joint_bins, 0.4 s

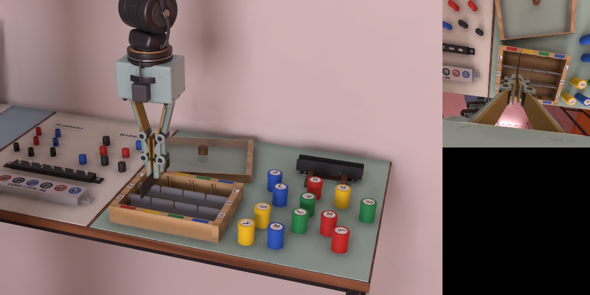R joints -50 38 133 -3 8 -27, 388 423 99, 1 1 -100, 99 -17 1, 2. Torso joints 166. Base. Camera 677 -787 740, -11 89 -43, 99 13 2

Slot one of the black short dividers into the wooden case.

128 130 128 128 126 128 0 128 128 128 128
